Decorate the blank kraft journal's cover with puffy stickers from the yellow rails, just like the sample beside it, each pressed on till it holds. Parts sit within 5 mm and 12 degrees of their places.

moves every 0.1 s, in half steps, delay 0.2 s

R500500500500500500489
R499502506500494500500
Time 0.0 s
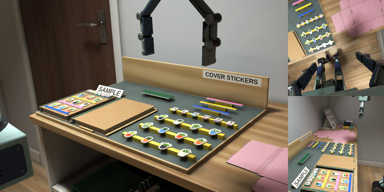C520 R510539397501600500567499426138e431434380

R496508514500488500478
R492514525500478500500
R491520533500470500487
R490526539500466500500
R488530543500464500483
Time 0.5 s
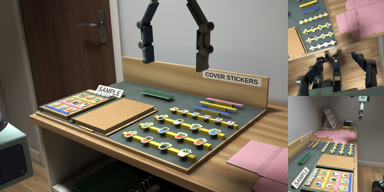C520 R509541400500600500576499435114e431434380

R488532543500464500500
R488532543500462500483
R490534543500462500500
R488534543502462500482
R488534541502464500500
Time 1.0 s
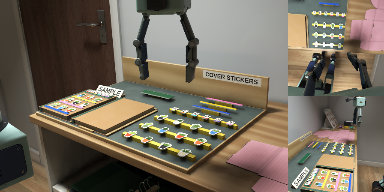C520 R506550412500600499593499464082e435435384

R488536543502462500483
R487538545500462500500
R488538543500462500485
R490538543500462500500
R490538543502462500500
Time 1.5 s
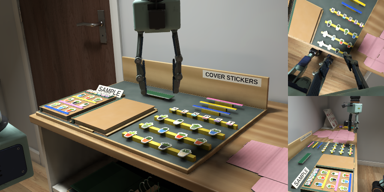C520 R503560424500600499600500499057e440437389

R490540543502464498500
R488540543502462498500
R488542543500462500500
R488542543500462500500
R490544543500462500500
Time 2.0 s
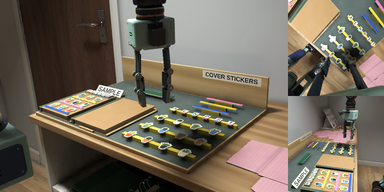C520 R500570435500600500594500534049e447441395

R488544543500464500500
R490544541502464500500
R488542539502466500500
R491536531502472500500
R492528525500478500500
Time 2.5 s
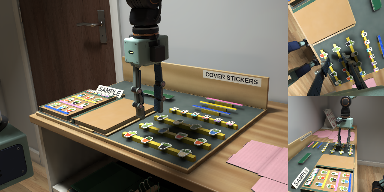C520 R497583447500600500576500565049e455447403

R498518514500488498500
R499508506
R498502500500498500500
hold
hold
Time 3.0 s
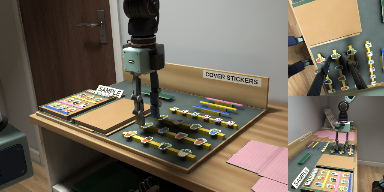C520 R495588451500600500567500574049e459451407

R500506502
R497518504
R497524506
R499520504
R500514500
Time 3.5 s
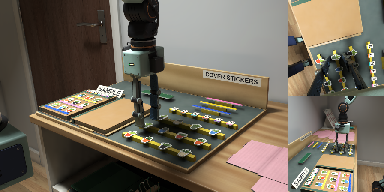C520 R495590452500600500566500575049e460452408

hold
R500502500
R500502500500500500486
hold
hold
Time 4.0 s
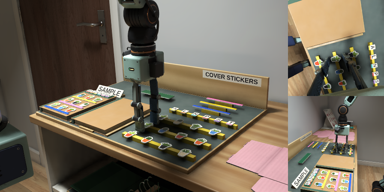C520 R495593452500600500567500575049e461454410

hold
hold
R500488500
R500472500
R489470504
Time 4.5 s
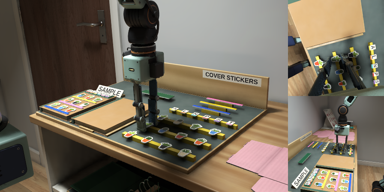C520 R495593452500600500566500575036e461454410

R472480512
R452488523
R435490529
R422490533
R420492537
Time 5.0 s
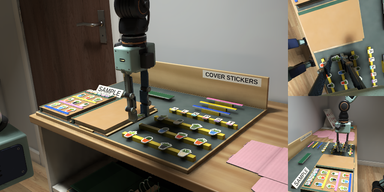C520 R488587456500600500567500575036e456450409

R418496536
R416498538
R420502535
R424504533
R437506527
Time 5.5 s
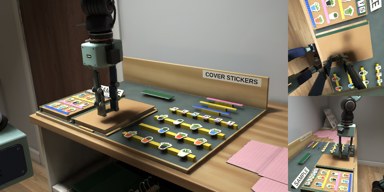C520 R465586465500600500566500575036e446447413

R450508521
R472506514
R489502506
hold
hold
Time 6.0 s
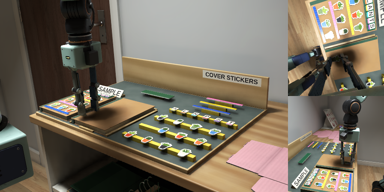C520 R452587471500600500567500575036e440448418

R500502500
R500508502
R500512502
R500512502
R500508500
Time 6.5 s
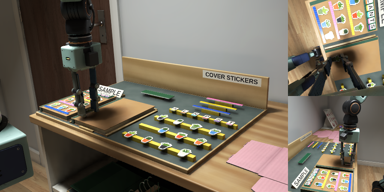C520 R452588471500600500567500575036e440448419

R500506500
R500504500500500500507
hold
hold
hold
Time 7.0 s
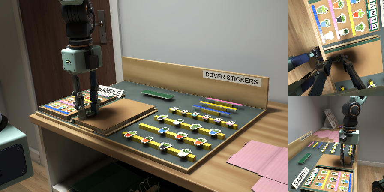C520 R452590472500600500566500575039e441449420

R500498500
R500494500
R500492500
R500492500
hold
hold
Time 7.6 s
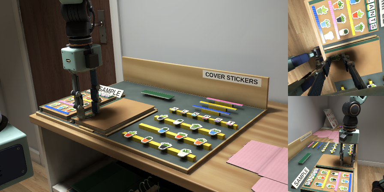C520 R452589472500600500567500575043e441449420

R500500500500500500471
hold
hold
hold
hold
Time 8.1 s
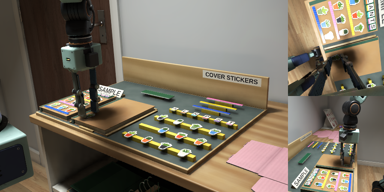C520 R452589472500600500567500575030e441449419

hold
hold
R500504500
R500510500
R500514500
R500514500
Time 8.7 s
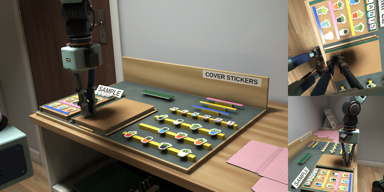C520 R452589472500600500567500575014e441449420

hold
hold
R500502500
R500496500
R500490500
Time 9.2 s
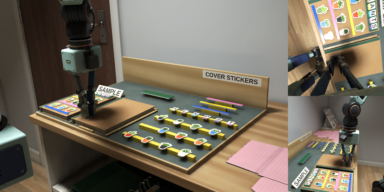C520 R452590472500600500566500575014e441449421

R504484499500500500505
R519486493
R539492485500500500509
R560494476
R573494470500500500505
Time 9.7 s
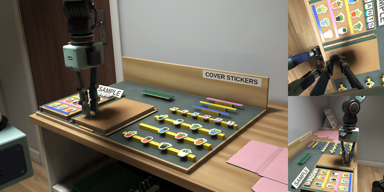C520 R455587470500600500566500575021e441448418

R584494464
R586496462500500500505
R588498462
R590498463500500500505
R588498462
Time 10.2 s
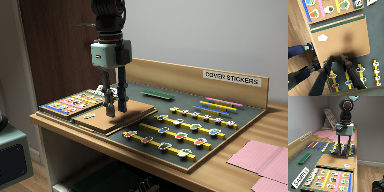C520 R476586461499600500566500575034e450448412

R588498462500500498505e531510484
R588500464
R590502463
R591504461
R588502464
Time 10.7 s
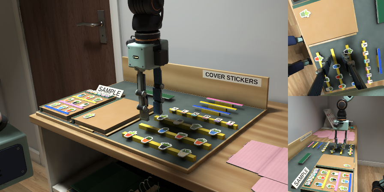C520 R501586451500600500566500575044e460451407

R588502464
R588506464
R586506464
R578506467
R562506475
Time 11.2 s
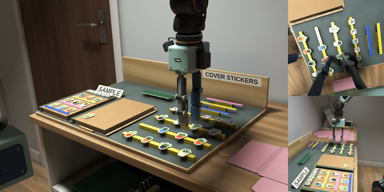C520 R525587441500600500566500575044e472458401

R543506482
R524504491
hold
hold
hold
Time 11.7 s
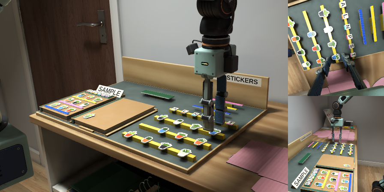C520 R537588436500600500566500575044e479464399

hold
R500510498
R498522498
R498524498
R500518500
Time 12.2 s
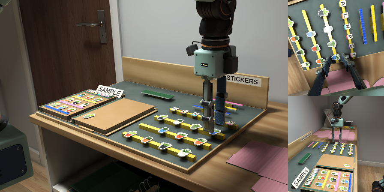C520 R537589436500600500566500575044e479464399

R500510500
R500506500
hold
hold
R500500500500500500486
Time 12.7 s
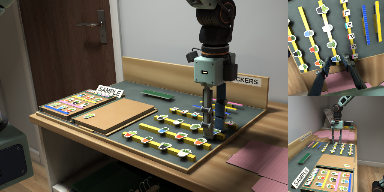C520 R537593436500600500566500575044e481466399

hold
hold
hold
R502496500
R500484500500500500497
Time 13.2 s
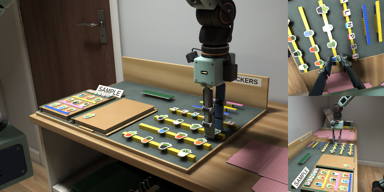C520 R537593436500600500566500575032e481466399

R496472501
R479476507
R459488514
R440492524
R423492527
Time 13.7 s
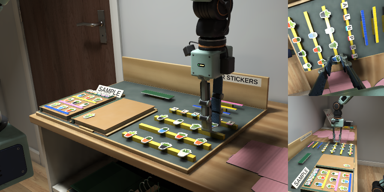C520 R534589437500600500566500575032e478463399

R412492532
R408494533
R408494533
R408494533
R408496535
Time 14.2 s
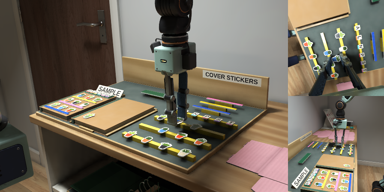C520 R512587445501600500566500575032e468455402

R408498533
R408500533
R406502533
R406502535
R410502533
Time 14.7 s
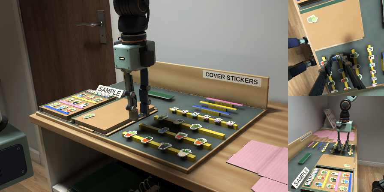C520 R487586454501600500566500575032e456449407

R414504532
R421506529e462496525
R438506523e469498520
R455504518
R476502509
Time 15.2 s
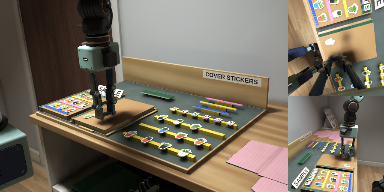C520 R464587462500600500566500575032e445447413

hold
hold
hold
R500506500
R500512500500502500500
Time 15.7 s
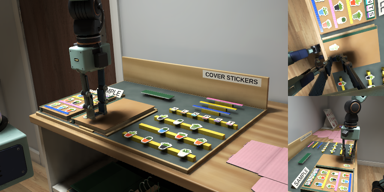C520 R460588464500600500566500575032e442447415

R500512500
R500510500
hold
R500504500500500500506
hold
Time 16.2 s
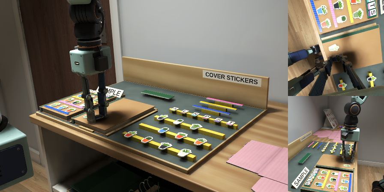C520 R460590464500600500567500574032e443448416

hold
hold
hold
R500494500
R500490500
R500492500
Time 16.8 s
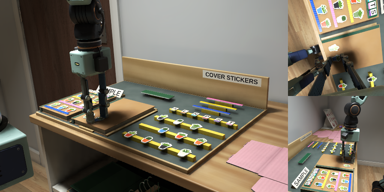C520 R459590464500600500567500574038e443448416

R500496500
hold
hold
R500500500500500500476
hold
hold
